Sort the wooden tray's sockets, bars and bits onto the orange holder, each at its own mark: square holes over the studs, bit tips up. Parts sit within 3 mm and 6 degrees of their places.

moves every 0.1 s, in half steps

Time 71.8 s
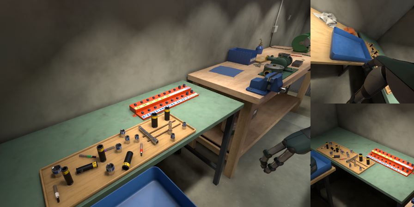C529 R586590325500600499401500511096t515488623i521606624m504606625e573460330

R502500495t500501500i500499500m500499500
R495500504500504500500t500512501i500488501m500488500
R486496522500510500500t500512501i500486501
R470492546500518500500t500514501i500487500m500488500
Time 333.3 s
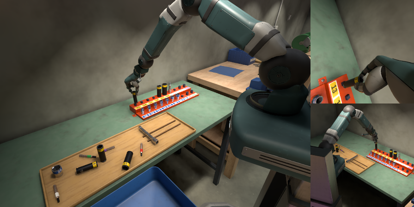C529 R465603476510597520410500544008t515530624i516562626m507545563e534491412

R500500500
hold
hold
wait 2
R505498495501504504500t501510498i502489497
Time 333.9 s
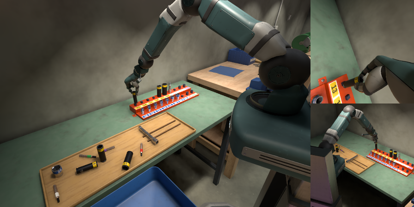C529 R465603476510597520410500544008t515530624i516562626m507545563e534491412

R512498489500506508500t501509498i501490497
R517498484500508510500t501508498i501491497
R517500484498510511500
R511508487i501492497
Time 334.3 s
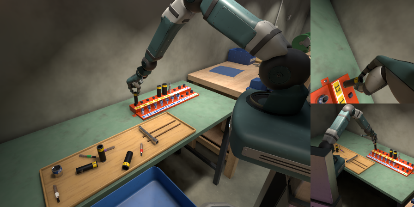C529 R467603473505598520413494549009t516530624i515561626m507545563e535488411

R507516492499504504500t500508498i501493498m500500501
R503518497
R502516500500500500500
R500512500498494492500
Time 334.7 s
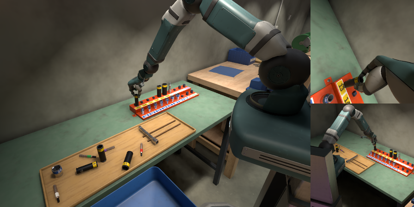C529 R468606472503598519414493551009t515530624i515562626m507545564e534489412

R498508498498488484500m500499501
R498504498505482485500t501507498
R497502497512478489500
R499502496517478492500
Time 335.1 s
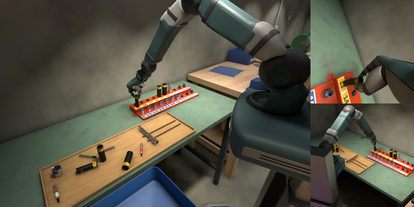C529 R468608472511597524408500540008t516530624i515562626m507544565e533490412

R501502496517478494500
R501504496519478494500
R501504496517480494500
R500504498512488497500
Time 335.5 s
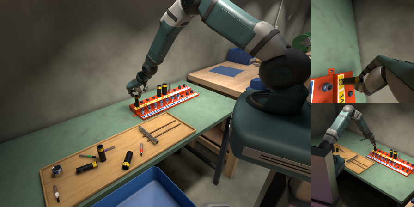C529 R468608472510592538403500525008t516530624i515562626m507544565e533490411

R500504498
hold
R500502500500500498500
R500504500
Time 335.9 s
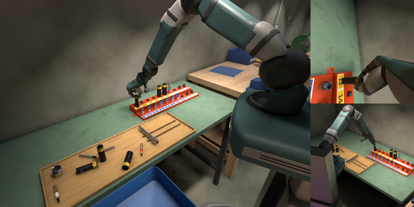C529 R468608472509591540403500523008t516530624i515562626m507544565e533490411

hold
R502500500t500509498i502491497
R502486498t500511497i502488496
R502472498t500512497m500501499
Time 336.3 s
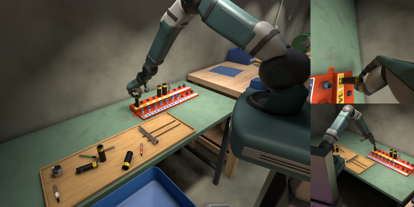C529 R468608472510591540403500523008t516530624i516561625m507544565e533489410

R498466500
R497474505498502500500m500501498
R490488510496504501500
R484498518494506501500
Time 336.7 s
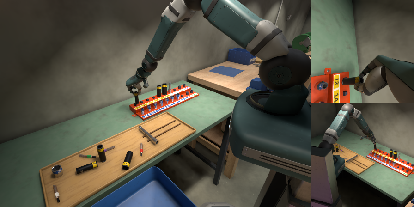C529 R467603472510592539403500524008t515530624i516561625m507545563e535487409

R484504518494508501500
R487504515495506503500
hold
hold
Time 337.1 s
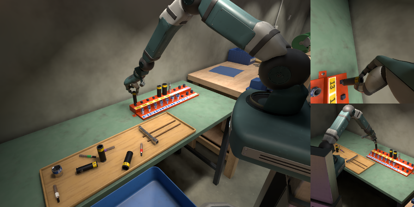C529 R465603475510593535404500528008t515530624i516561625m507545563e533490411

R500498500500500500500
hold
hold
hold
hold
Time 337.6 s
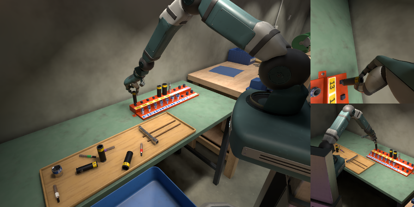C529 R465603475510593535404500528008t515530624i516561625m507545563e533490411

R507500494498504502500t500510497i501490497
R512500489495508505500t500509498
R515498486495508505500i501491498
R515500486495508505500t500508498i501492498
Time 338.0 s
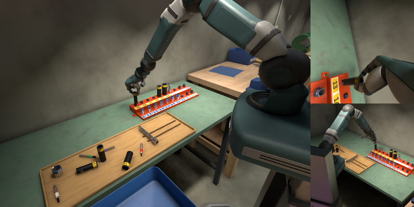C529 R467603473509594532405498533009t515530624i515561626m507545563e534488410

R510508490495506503500m499500501
R505518495496504501500
R502520500m500499501
R500516502498502500500i501492498m500499501
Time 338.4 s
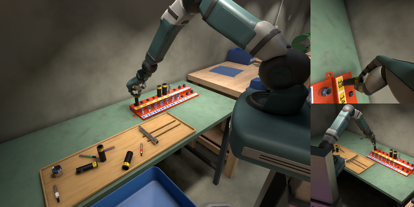C529 R468607472509595529407498536009t515530624i515562626m506545563e534489411

R500508502490510502500t500507499
R501506504482518504500m500500501
R501504504479524507500
R501502504479528509500
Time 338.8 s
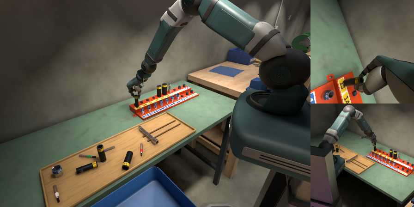C529 R468608472509598518412500547008t514529625i515561626m506544564e534491412

R503502503482528510500
R503502505482528512500
R503504505482530512500
R503504503485530514500t502507498i501493498m500500501
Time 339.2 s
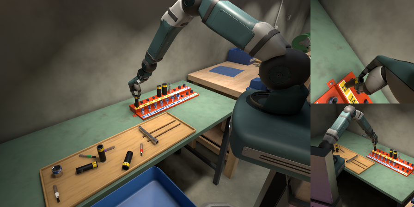C529 R468608473503600504424500564008t514529625i515561626m507544564e534491413

R502504502485530516500
R504504501485530516500
R505504503487528515500
R505504503487528517500
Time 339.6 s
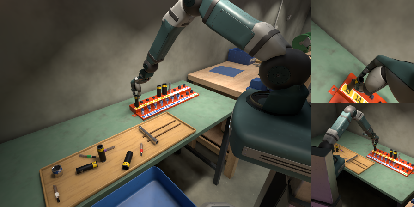C529 R468608473492599494439500579008t514529624i515561626m507544565e535491414

R504504501487528517500
R504504501488528519500
R504504501490528521500
R506504501490528521500
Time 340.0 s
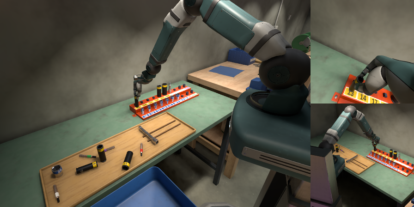C529 R469609473476597489457500590008t515529624i515561626m507544565e536491414

R506504501491528523500
R506506499491526523500
R506506499493524524500
R506506499494524526500
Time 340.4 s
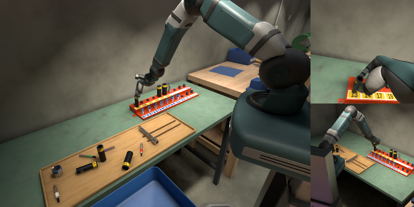C529 R469609473459590489475500597008t515529624i515561626m507544565e536491415

R506506499496524528500
R506506499495520526500
R504506499498512517500
hold
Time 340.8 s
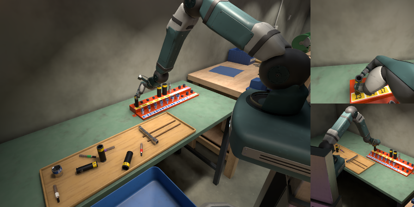C529 R469609473443582494489500599008t515529624i515561626m507544565e536492416

hold
hold
R502488498500500500500t502512497i501490497
R502474498t502513497i501489497m500500499
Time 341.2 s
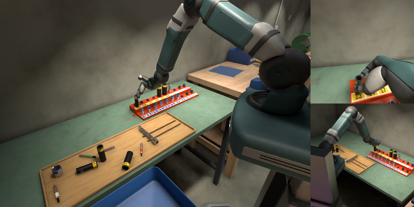C529 R469609473442581494489500599008t515529624i515561626m507544565e536491415

R500466500i502489497m500501498
R498470502500500498500
R490484510499498496500i502488496
R483498516501496494500
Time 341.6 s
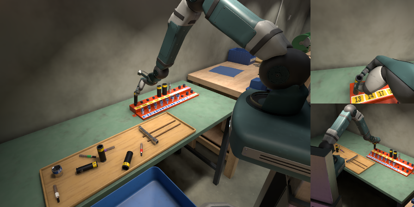C529 R469603473443582493489500599008t516531624i516562626m507545563e538488414

R483504516501494494500
R487502515501496496500
R493500508502498498500
R498500502
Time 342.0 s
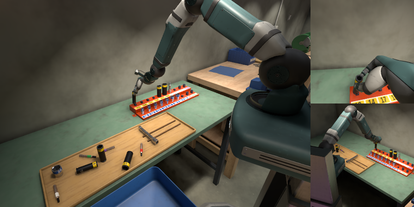C529 R466604476446584492486500599008t516530625i515562626m507545563e537490415

hold
hold
hold
hold
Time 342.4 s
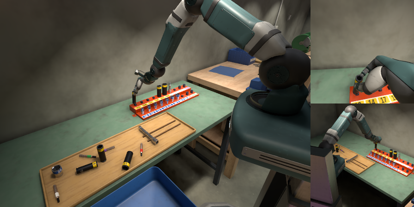C529 R466604476446584493486500599008t516530625i515562626m507545563e537490415

hold
R500500500501496496500t501510497i502489497m500500499
R500500500505494493500t501509497i502490497
R500500500505492493500t501509498i501491498
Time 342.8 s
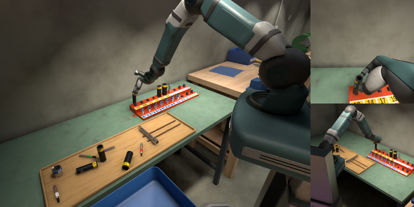C529 R466604476449586492483499599008t516530624i516562626m507545562e537490415

R502500500505492495500t501508498
R500502500i501492498m500500501
R500506500502498498500
R500508500
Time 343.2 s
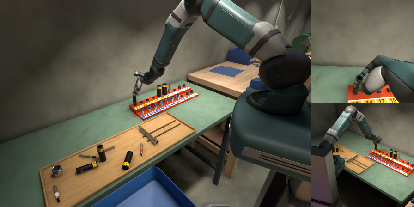C529 R466605476452587492480497598009t516530624i516562626m507545563e536491415

R500508500500500500500t501507498m500499501
R502506500496502501500
R502506500494504499500t500507498m500500501
Ri501493498m500500501
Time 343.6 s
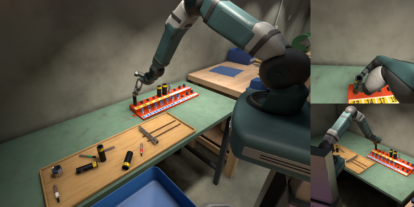C529 R466606476452587491481499598009t516529624i516561626m507545564e536491415

hold
R500504500
hold
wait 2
R502498500t500512497i501490497
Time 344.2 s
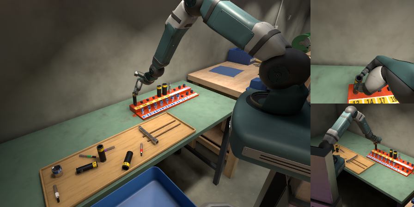C529 R466606476452587491481500598009t516529624i516561626m507544565e536491415

R500492500t500513497i501489497m500500499
R500490500t501513497
R500490500
R502494500i502488496m500501499
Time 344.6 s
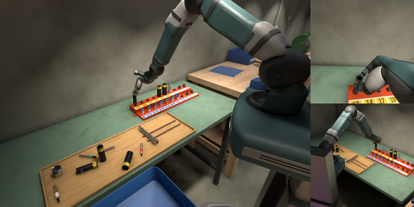C529 R466604476452587491481500598008t515531624i515562626m507544564e537490415

R500496500
hold
hold
hold
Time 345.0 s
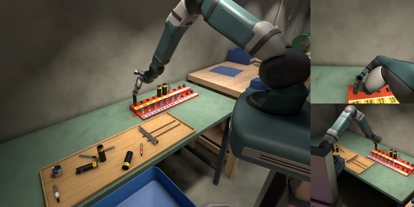C529 R466604476452587491482500598008t515530624i515562626m507545563e537490415

hold
hold
R510500488504498499500
R520502477506496501500
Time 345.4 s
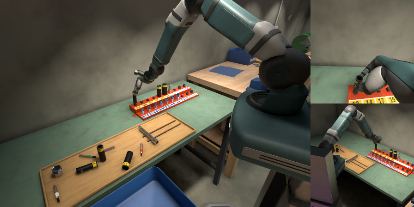C529 R467604475452587491481499598008t515530624i515562626m507545563e537489414

R518508480506496501500
R510514488
R503520495
R500518498
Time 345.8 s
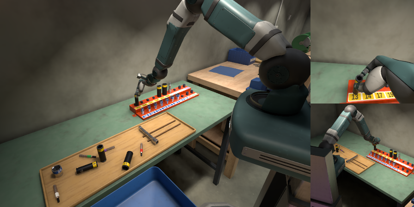C529 R470607473452587493479496598008t515530624i515562626m507545563e537489414

R500512500
R500506500
hold
hold
Rt501509498i501491498
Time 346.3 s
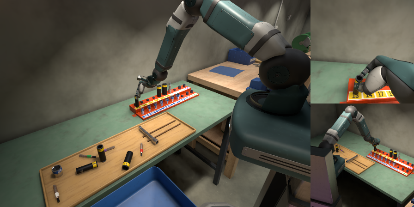C529 R470609473452587493479496598008t515530624i515562626m507545563e536491415

Rt500503499i500497499
Rt500499500i500501500
Rt500497500i500503500
Rt500495500i500505500
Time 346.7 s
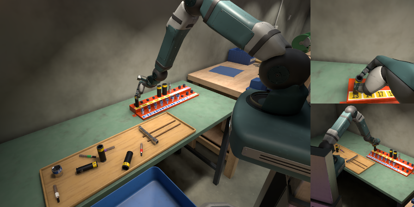C529 R470609473452587493479496598012t515528625i515565626m507545563e536491415

Rt500492500i500509499m500498503
Rt500495500i500506499m500499504
Rt500498500m500498507
Rm499499507
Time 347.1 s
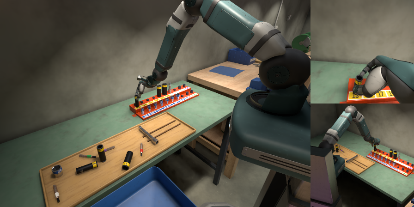C529 R470609472452587493479497598020t515522625i515571625m507543569e536491415

Ri500499500m499500506
R500500500500498498500m500501504
R496494499500492490500
R492488500498486482500
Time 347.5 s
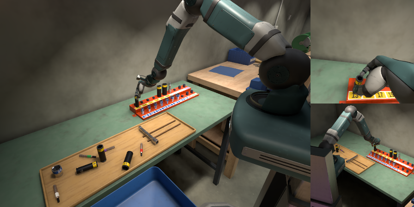C529 R469608472457590491475498597019t515523625i515571625m507544574e536490415

R492490500501482477500
R494494501505478476500
R496498501507474478500
R496498499507474478500
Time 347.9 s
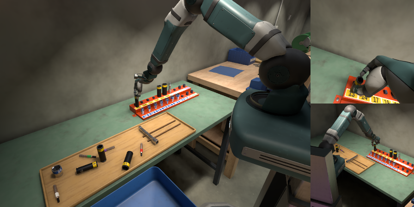C529 R469607472474596489459500591019t515523625i515570625m507544574e536489414

R495498497510474479500
R495500497510472481500
R494500499511472483500
R496500499511474483500
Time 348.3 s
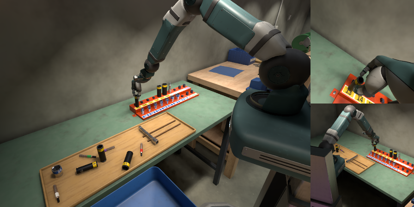C529 R468607472489599493442500581019t515523625i515570625m507544574e535490413

R498498498513472485500
R497498497513472485500
R497500497513472485500
R497502497513472487500
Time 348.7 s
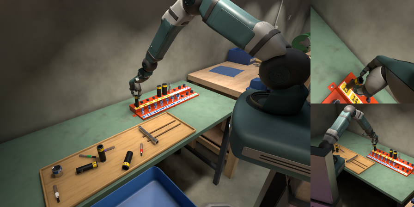C529 R468607472501600501426500568019t515523625i515570625m507544574e535490413

R497500497516472488500
R497498497516472488500
R497500497516472488500
R497500497516472488500
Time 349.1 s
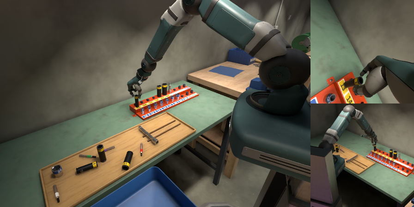C529 R468607472508599514414500551019t515523625i515570625m507544574e534490412

R499502494518474490500
R499500496517476492500
R500500498511484495500
R500500500
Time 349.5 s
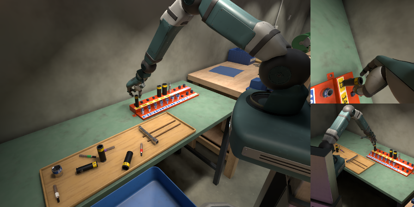C529 R468607472510596525408500538019t515523625i515570625m507544574e534490411

hold
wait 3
R502500498
hold
hold
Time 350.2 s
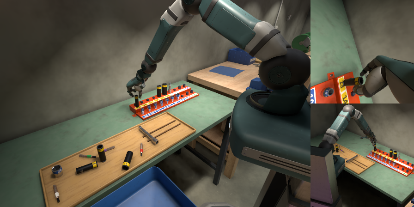C529 R468607471510596525408500538019t515523625i515570625m507544574e534489411

R502500500
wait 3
Rt500506500i500496500
hold
Rt500506500i500496500
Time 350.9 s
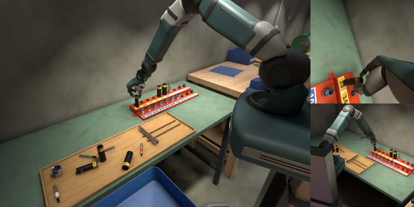C529 R468607471510596525408500538014t515527625i515568625m507544574e534489411

Rt500505500i500496500
Rt500505500i500496500
Rt500505500i500496500
Rt500502499i500499499
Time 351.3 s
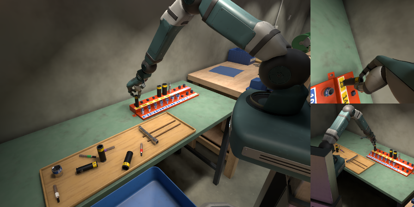C529 R468607471510596525408500538008t515531625i515565626m507544574e534489411

Rt500505498i500495498m500500498
Ri501494498m500500497
Rt500506498m500500497
Rm500500497
Rm500500497
Rm500500497
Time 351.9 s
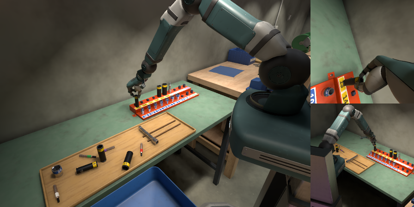C529 R468607471510596525408500538008t515531624i516564625m507544570e534489411

R500500500496504501500
R500502502491512504500m500500497
R501502504487518507500
R501502504485522507500
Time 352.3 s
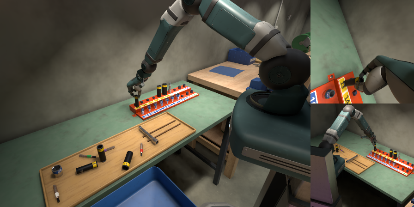C529 R468608471510598519411500545008t515531624i516564625m507544566e534490412

R501502504485522507500
R503502503487520507500
R502502502491516506500
R500504502495508503500
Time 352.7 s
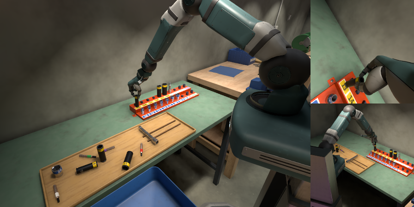C529 R468608472506599509418500558007t514532624i516564625m507544566e534490412

Rt502505499
hold
R500502500500500500500
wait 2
R502486500t502509498i501492498m500500499
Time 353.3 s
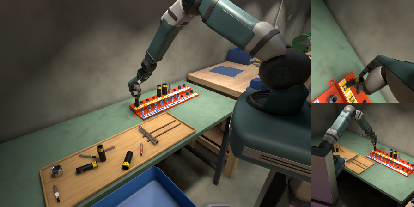C529 R468608472506599508419500559007t515532624i516564625m507544566e534490412

R502472498t502510498i501491498m500501498
R500468500
R497474503502498500500t500506499i500494499m500501498
R490488510503494497500t500507498i501493498
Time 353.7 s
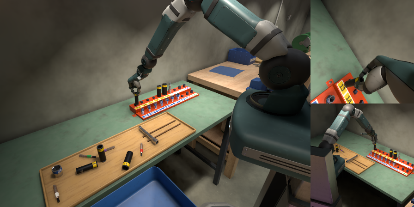C529 R468602472506599509419500558007t516532624i515564625m507545564e536487411

R485500516505492497500t500508498i501491498
R485504516505492497500t501509497i502490497
R487502513503494497500
R492500508t501511497i502489497
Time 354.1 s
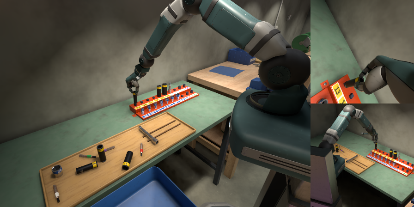C529 R465603475508599512416500554007t516532624i516563625m507545563e534490412

Ri501490497
hold
hold
hold
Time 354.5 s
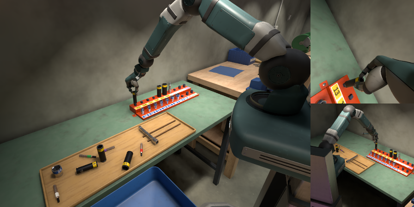C529 R465603475508599512416500554007t516532624i515563625m507545563e534490412

hold
hold
R502500498506496501500t500509498i501491498
R501502496511492502500t500508498i501492498
R499504496i501493498
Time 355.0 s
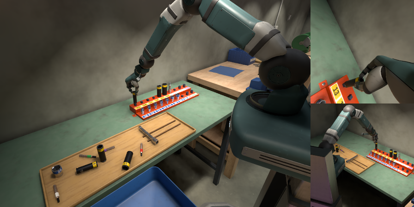C529 R465603475507598516414498551007t516532625i515563625m507545563e534490412

R500506498502498500500t500507498
R500508500
R500508500m500499501
R500506500500500498500t500507498i501494498
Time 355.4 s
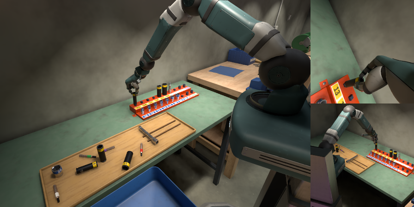C529 R465605475507598517414498550007t516532625i515563625m507545563e534491412

R502502500497498497500
Rt500506498i501494499m500500501
R502500500500500498500
R500500500
